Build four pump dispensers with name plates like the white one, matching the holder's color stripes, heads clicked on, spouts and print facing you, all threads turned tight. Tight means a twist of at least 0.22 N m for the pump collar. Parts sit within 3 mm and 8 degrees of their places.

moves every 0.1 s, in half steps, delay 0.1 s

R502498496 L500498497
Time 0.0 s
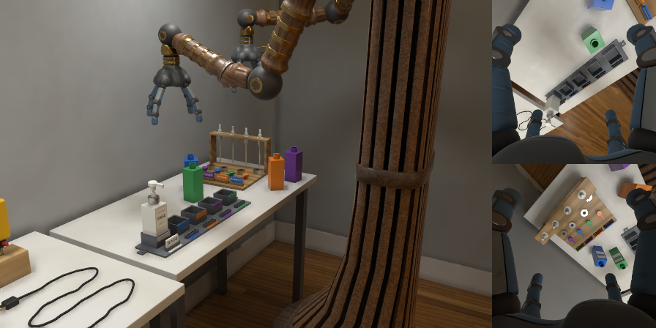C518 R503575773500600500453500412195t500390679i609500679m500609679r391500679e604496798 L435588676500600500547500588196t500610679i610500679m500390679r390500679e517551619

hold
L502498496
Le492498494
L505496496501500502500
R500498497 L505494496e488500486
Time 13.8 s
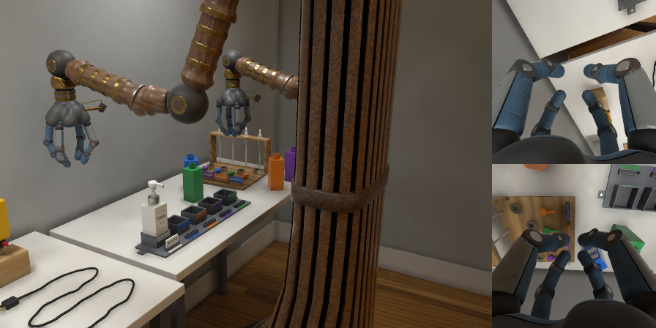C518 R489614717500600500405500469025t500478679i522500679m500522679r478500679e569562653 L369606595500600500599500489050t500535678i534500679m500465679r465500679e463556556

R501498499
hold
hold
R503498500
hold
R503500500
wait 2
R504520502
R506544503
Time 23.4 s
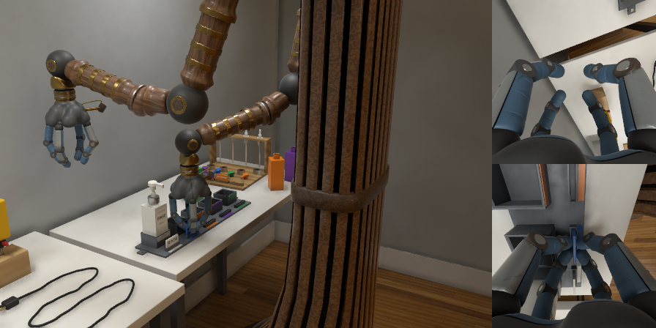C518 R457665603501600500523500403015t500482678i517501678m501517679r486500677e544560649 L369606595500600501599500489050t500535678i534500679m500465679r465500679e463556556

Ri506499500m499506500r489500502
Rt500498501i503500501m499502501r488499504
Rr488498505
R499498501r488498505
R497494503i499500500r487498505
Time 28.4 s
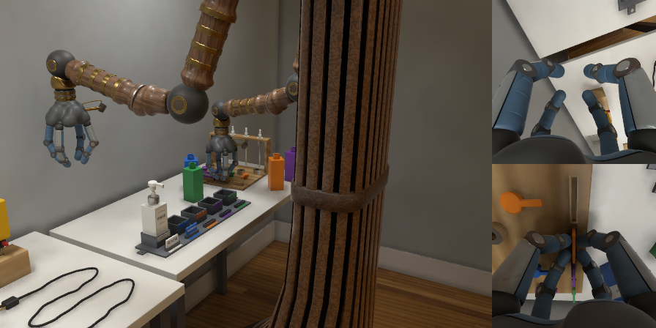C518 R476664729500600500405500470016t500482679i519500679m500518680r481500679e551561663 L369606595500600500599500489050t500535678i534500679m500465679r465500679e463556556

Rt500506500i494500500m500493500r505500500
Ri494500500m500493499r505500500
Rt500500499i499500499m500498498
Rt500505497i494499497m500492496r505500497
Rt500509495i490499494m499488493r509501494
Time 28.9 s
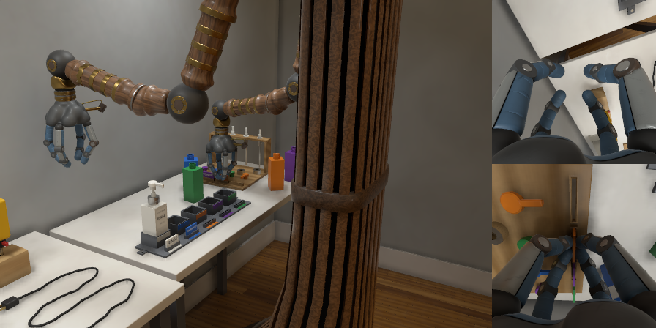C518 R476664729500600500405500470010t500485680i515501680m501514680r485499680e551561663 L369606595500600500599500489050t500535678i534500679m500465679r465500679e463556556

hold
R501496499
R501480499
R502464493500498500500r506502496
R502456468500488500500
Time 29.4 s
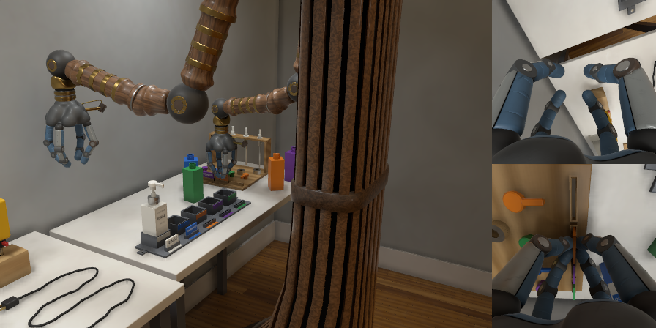C518 R476660728500600500405500469007t500487679i514501679m501513679r486499678e552561662 L369606596500600500599500489050t500535678i534500679m500465679r465500679e463556556

R505456438500476500500i491497495
R505464407500468500500
R505472386500460500500
R506482379500454500500
R506488376499448499500
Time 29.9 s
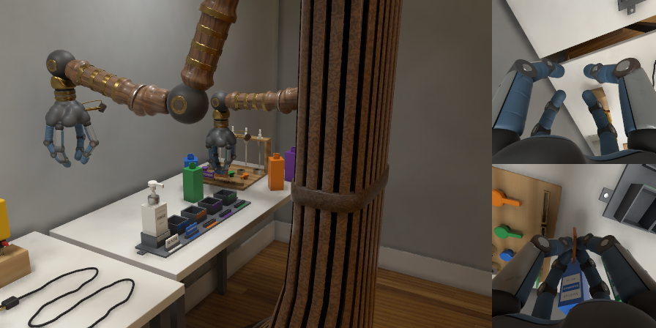C518 R477651703500600501420500440006t500487679i514501679m501513679r486499678e567562653 L369606595500600500599500489050t500535678i534500679m500465679r465500679e463556556

R503490376499444499500
R502492377497440500500i491496495m497490495r507503497
R503494376497438500500
R502496377499438501500
R499498377499440501500
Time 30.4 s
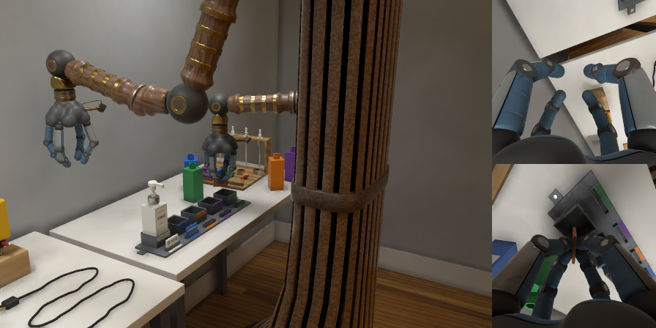C518 R477649668500600501466500406007t500487679i514501679m501513680r486499678e579560649 L369606595500600500599500489050t500535678i534500679m500465679r465500679e463556556

R499504377499442499500
R495512378499448499500
R490520382497456500500
R482532393499464501500
R474542406499470501500i490495494r507504496
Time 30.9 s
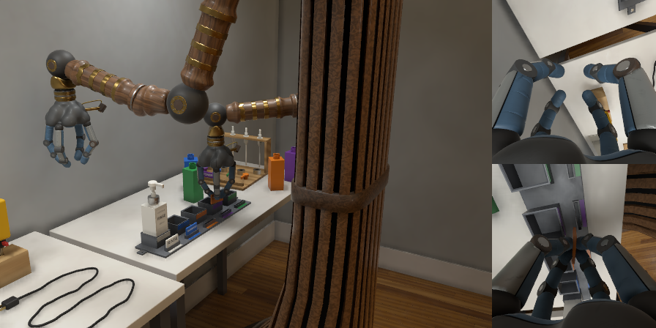C518 R474654635500600501512501401007t500487679i514501679m501513680r486499678e575561651 L369606595500600500599500489050t500535678i534500679m500465679r465500679e463556556

R476540431497478500500
R480530456497488500500
R491514479499494501500
R499502496
hold
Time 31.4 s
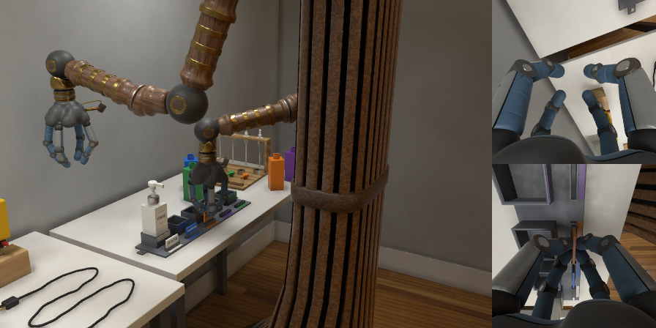C518 R470661624501600501524501403007t500487679i514501679m501513680r486499678e566562651 L369606595500600501599500489050t500535678i534500679m500465679r465500679e463556556

hold
R501502504490500504500
R501506507483498508500
R503510506487498507500
R504512504493500504500
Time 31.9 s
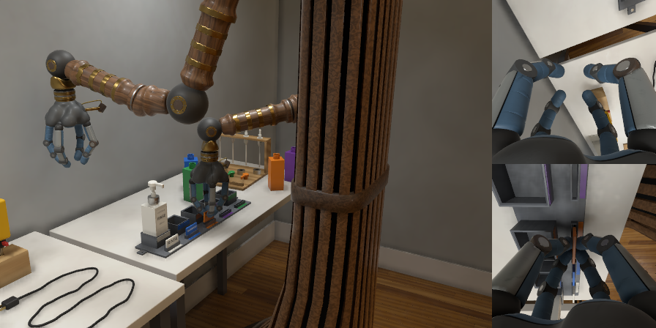C518 R470662624497600492525493404007t500487679i514501679m501513680r486499678e570561651 L369606595500600501599500489050t500535678i534500679m500465679r465500679e463556556

R504508504t501507496i491494495m496490494r506505497
R504502504500500500500
R504504502506500497500
R500508497510500496500
R499510496511500495500
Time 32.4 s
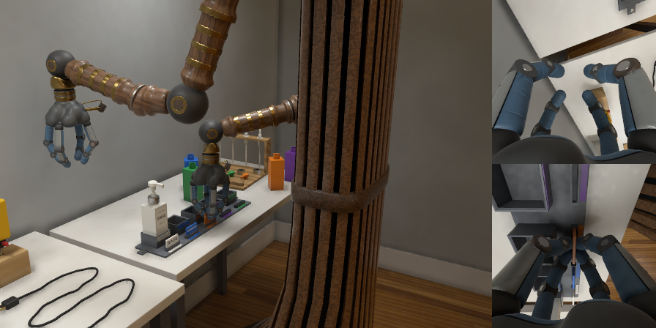C518 R470664625498600495525495403007t500487679i514501679m501513679r486500678e568562651 L369606595500600501599500489050t500535678i534500679m500465679r465500679e463556556

R499510496510500493500
hold
hold
hold
Rt500503498i495497497m498495497r503502498
Rt500500501i499500500m500499500r501500500
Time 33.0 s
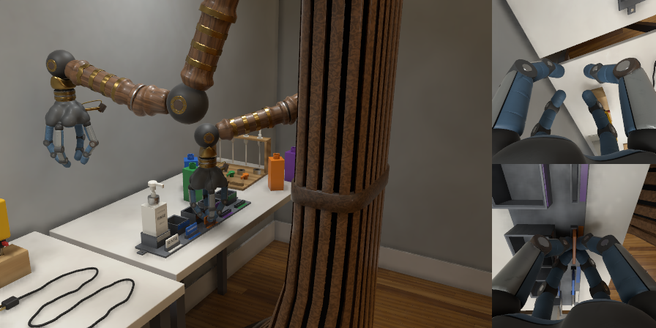C518 R470666624501600499525499403007t500487679i514501679m501514679r486500678e564562651 L369606595500600501599500489050t500535678i534500679m500465679r465500679e463556556

Rt500499500i501500500m500501500r499500500
Rt500498500i502499500m499501500r498500500
Rt500498499i502499499m499502499r497500500
Rt500497500i503499500m499503500r496500501
Rt500492500i508499500m498509499r489500501
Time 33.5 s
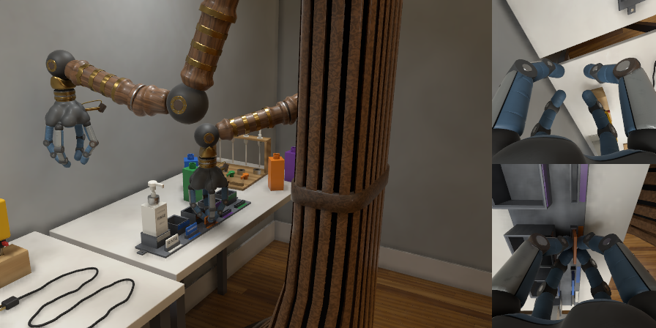C518 R470666624501600499525499403013t500484679i517502679m502516679r486500677e564562651 L369606595500600501599500489050t500535678i534500679m500465679r465500679e463556556

Rt500493500i509498500m498509499r487500501
Ri505499500m499506500r485499502
Rt500499500i501499500m500501500r484499504
R496498501r484498505
R496496501i499500500m500499500r483497506
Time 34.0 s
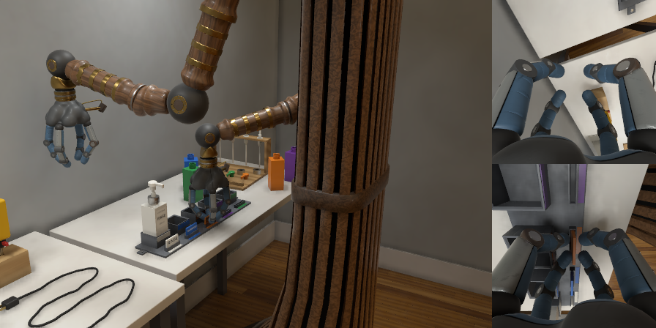C518 R471666624501600499525499403027t500477679i524500679m500523679r481502675e565562651 L369606595500600501599500489050t500535678i534500679m500465679r465500679e463556556

R496486501r483496506
R494468503r484495506
R500456514500506500500r489496505
R506452533500512500500r494497503
R511454558500520500500r502499500
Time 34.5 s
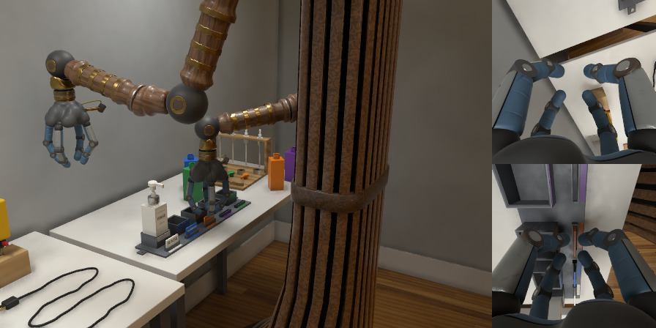C518 R470657628500600499521499402026t500477679i523500679m500523679r464498682e569562651 L368606595500600501599500489050t500535678i534500679m500465679r465500679e463556556

R517460588500526500500r511501498
R518466609501532499500r512502497
R518472615501536499500
R517478616500538500500
R519480617500542500500r502500499
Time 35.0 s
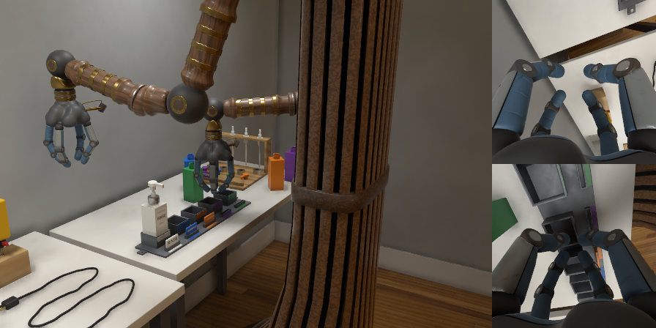C518 R474648656500600498490498400026t500477679i523500679m500523679r476500679e577561650 L369606595500600501599500489050t500535678i534500679m500465679r465500679e463556556

R515480615501546499500
R512484615501550499500
R507488618503550500500
R500492619503550500500
R494496616501550499500
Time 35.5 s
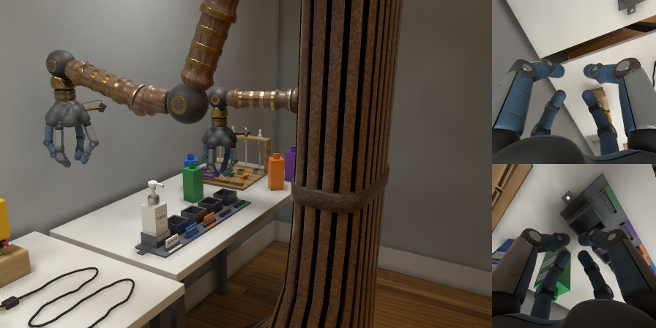C518 R476644689500600499446499416026t500477679i523500679m500523679r477500679e573561651 L369606595500600501599500489050t500535678i534500679m500465679r465500679e463556556

R491500616501548499500
R488502616503546500500
R486502616503544500500
R483506613503540500500
R479512611503536500500
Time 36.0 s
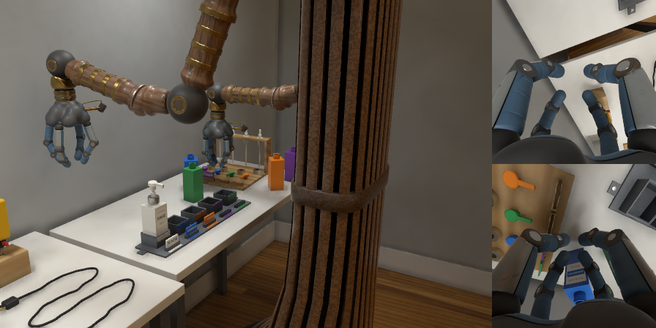C518 R472646721500600499415499447026t500477679i523500679m500523679r477500679e555561660 L369606595500600501599500489050t500535678i534500679m500465679r465500679e463556556

R472522595503532500500
R460534568503526500500
R458540537503520500500
R464538509503516500500
R478526494
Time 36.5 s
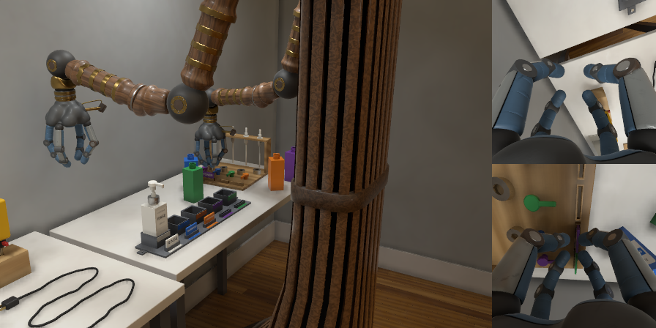C518 R462655738501600499405500469026t500477679i523500679m500523679r477500679e538558671 L369606596500600500599500489050t500535678i534500679m500465679r465500679e464556556

R493510493501502501500
hold
hold
hold
R499508499
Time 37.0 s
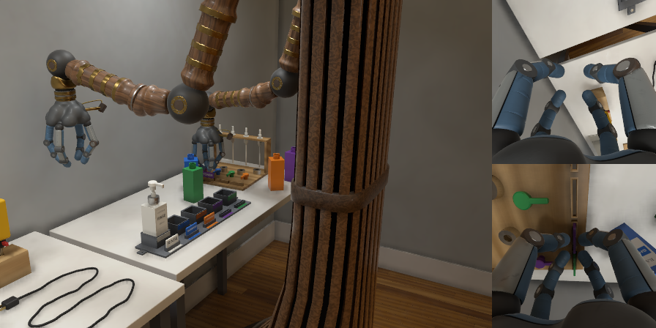C518 R461657737500600500405500470026t500477679i523500679m500523679r477500679e537558671 L369606595500600500599500489050t500535678i534500679m500465679r465500679e464556556

R499516499
R500522500
R501524499
R503522497
R503518500
